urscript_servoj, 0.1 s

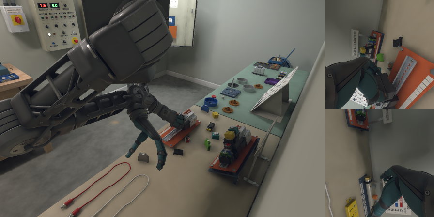R joints -60 12 -50 132 -85 -105 52, 34 -193 214, -34 -61 -72, 89 -45 -4, 96, tips 15 -12 123, 21 106 124, 4 106 125, -13 107 122. L joints -21 50 -67 120 -64 -64 43, 206 189 88, 50 49 -72, -70 71 0, 52, tips 17 -13 125, 21 -81 125, 4 -80 125, -13 -80 121. Torso joints 598. Base. Camera 40 -648 687, 10 85 -51, 99 -10 2
servoj([-1.0404, 0.2176, -0.8800, 2.3064, -1.4903, -1.8352, 0.9086]) # right
rq_move(0) # right
set_thumb([0.015, -0.012, 0.123]) # right
set_index([0.021, 0.106, 0.124]) # right
set_middle([0.004, 0.106, 0.125]) # right
set_ring([-0.013, 0.107, 0.122]) # right
servoj([-0.3594, 0.8782, -1.1644, 2.1019, -1.1090, -1.1217, 0.7475]) # left
rq_move(116) # left
set_thumb([0.017, -0.013, 0.125]) # left
set_index([0.021, -0.081, 0.125]) # left
set_middle([0.004, -0.080, 0.125]) # left
set_ring([-0.013, -0.080, 0.121]) # left
set_torso([0.598])
set_base([0.000, 0.000, 0.0000])

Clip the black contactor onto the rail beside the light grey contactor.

servoj([-0.3530, 0.8667, -1.1608, 2.0759, -1.1097, -1.1130, 0.7564]) # left
rq_move(155) # left
set_thumb([0.018, -0.062, 0.107]) # left
set_index([0.021, -0.051, 0.118]) # left
set_middle([0.005, -0.063, 0.121]) # left
set_ring([-0.012, -0.072, 0.120]) # left
set_base([0.000, 0.000, -0.0001])
